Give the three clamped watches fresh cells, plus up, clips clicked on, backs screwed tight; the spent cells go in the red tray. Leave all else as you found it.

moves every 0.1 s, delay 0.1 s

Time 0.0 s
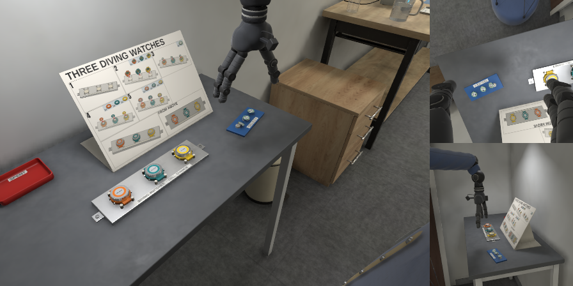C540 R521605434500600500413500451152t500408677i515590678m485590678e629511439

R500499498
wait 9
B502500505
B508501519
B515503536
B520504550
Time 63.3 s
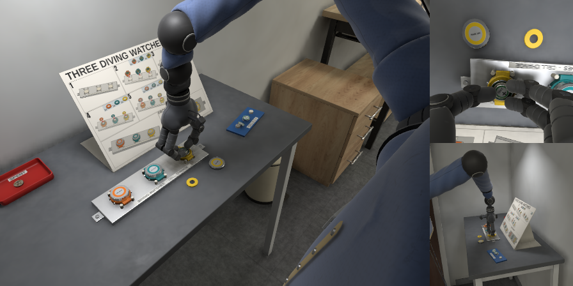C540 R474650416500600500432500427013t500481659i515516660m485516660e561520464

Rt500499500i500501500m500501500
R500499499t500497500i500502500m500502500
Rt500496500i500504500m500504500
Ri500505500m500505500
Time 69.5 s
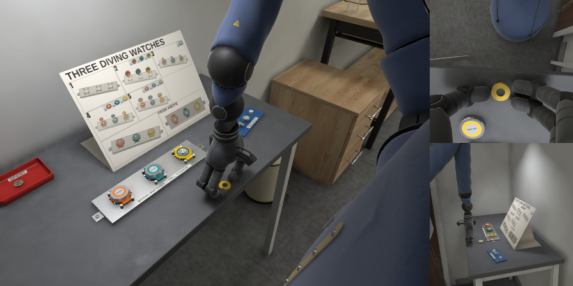C540 R505657388501600500432500427032t500472659i515526660m485527660e547480432

hold
Rt500507500i500495500m500495500
hold
Ri500495500m500495500
Rt500503500i500495500m500495500
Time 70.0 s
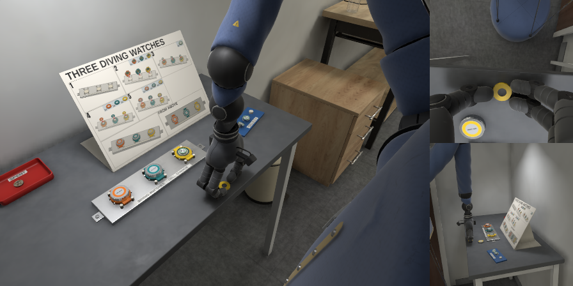C540 R505657388501600500432500427022t500478659i515522660m485523660e547480432

Rt500497500i500495500m500499500
Rt500499499i500499499m500498499
Rt500502498i500498498m500497498
Rt500506498i500496498m500495498
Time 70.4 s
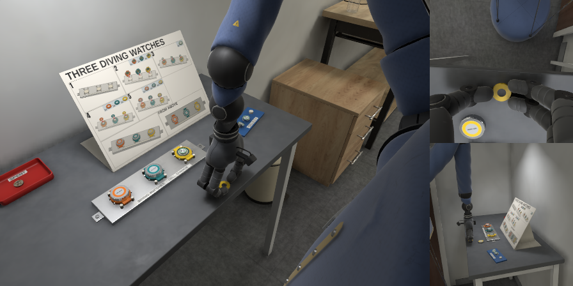C540 R505657388501600500432500427021t500476658i515519660m485521660e547480432

Rt500505498i500497499
hold
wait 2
R500496498
R500492498
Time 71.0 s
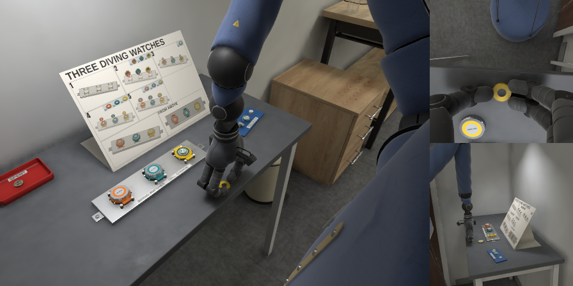C540 R505657388501600500432500427021t500477659i515519660m485521660e547480432

R500487499i500496499e510491495
R499482499500500499500e513486491
R498476500500500500500t500505497i500496498e519482489
R495473503m500494498e524482491
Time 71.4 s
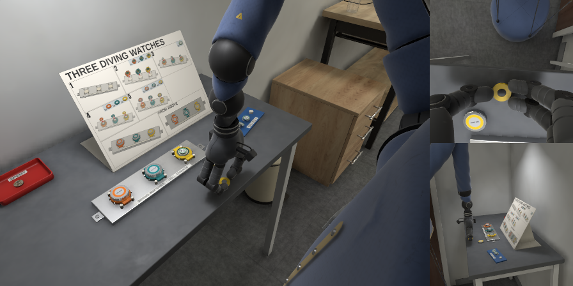C540 R505651388501600500432501427021t500477659i515519660m485521660e553473428

R492476507500500501500e525494503
R486482511e523509518
R479490518t500506497e517524531
R473495523i500496498m500494497e510534537
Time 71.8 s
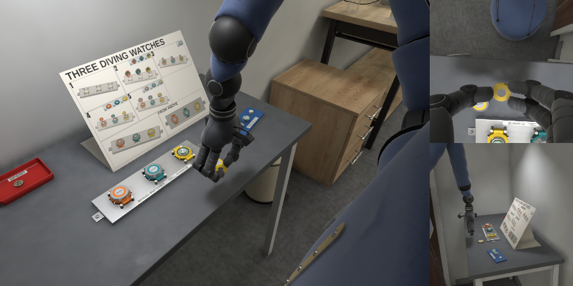C540 R500642392500600499432500427021t500476659i515519660m485521661e562475433

R465498529501500500500e505543542
R460499532e501549543
R460500533e498553541
R464502530e496552536
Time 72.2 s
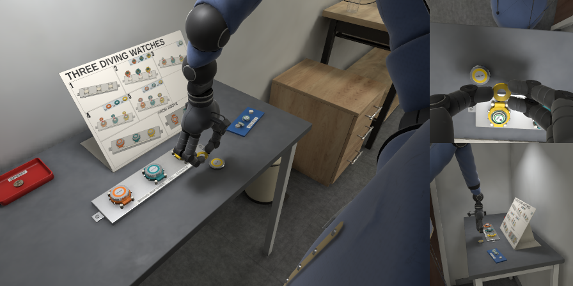C540 R485642406500600499432500427021t500476659i515519660m485521661e564494450

R474506522e495543527
R482509514e492529515
R490509506
R495507501
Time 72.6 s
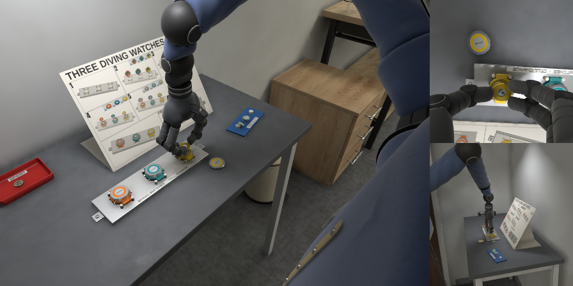C540 R475645415501600499432500427021t500476659i515519660m485521661e561507457

hold
hold
R500499499
hold
